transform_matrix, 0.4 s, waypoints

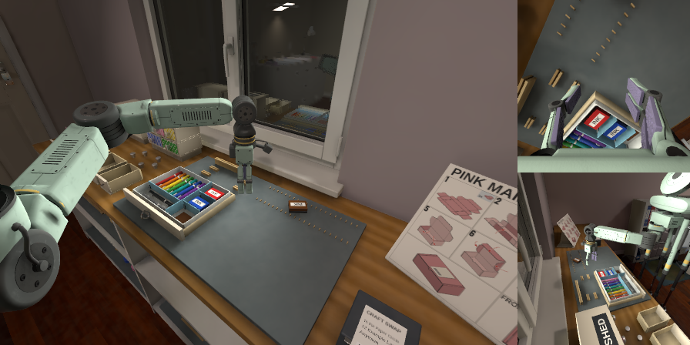R 783 6 109, -1 0 -100, -79 -61 0, 75. Base. Camera 290 -427 563, 67 51 -54, 61 -79 0
matrix: 0.613 -0.790 -0.008 0.783 -0.790 -0.613 0.003 0.006 -0.007 0.005 -1.000 0.109; gripper: 0.075
base: 0.000 0.000 0.000

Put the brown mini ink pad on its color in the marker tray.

matrix: 0.016 -1.000 -0.001 0.817 -1.000 -0.016 -0.001 -0.057 0.001 0.001 -1.000 0.102
